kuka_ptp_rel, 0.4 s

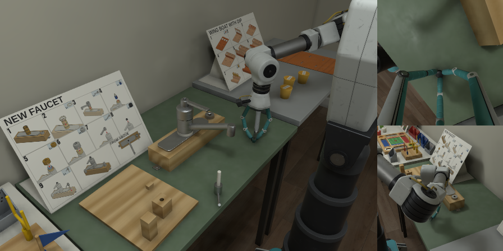R joints 45 57 -76 116 -123 78 -61, 340 -198 13, 0 0 -100, 50 -86 0, 16, tips 0 -16 198, 11 6 198, -12 7 198. Torso joints 447. Base. Camera -90 700 718, 53 -63 -56, -76 -64 0

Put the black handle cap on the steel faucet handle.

PTP_REL {A1 2.78, A2 0.30, A3 1.66, A4 2.97, A5 2.98, A6 4.05, A7 1.15}
GRIP(0.6)
SET_thumb({thumb_x 0.0, thumb_y 1.6, thumb_z -0.1})
SET_index({index_x -1.1, index_y -0.8, index_z -0.1})
